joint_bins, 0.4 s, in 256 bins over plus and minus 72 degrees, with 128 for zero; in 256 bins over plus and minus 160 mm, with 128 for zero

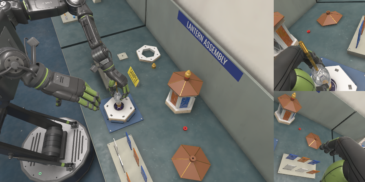R joints 1 126 22 123 107 -60 46, 400 -285 1201, 0 0 -100, 100 0 0, 96, tips 15 -12 123, 21 106 124, 4 106 125, -13 107 122, -28 104 102. L joints 88 21 -111 92 57 -33 76, 510 -53 896, -14 -33 -93, -92 39 0, 29, tips 15 -26 124, 24 -69 125, 6 -70 125, -10 -41 57, -22 -41 51. Torso joints 444. Base. Camera 547 -664 1731, 6 60 -80, 100 -10 0

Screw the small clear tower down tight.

128 128 128 128 128 128 128 255 128 128 128 128 128 128 128 128 128 128 128 128 128 128 128 127 126 128 112 194 137 41 37 128 124 126 127 129 128 128 129 128 128 126 127 128 127 127 128 128 128 128
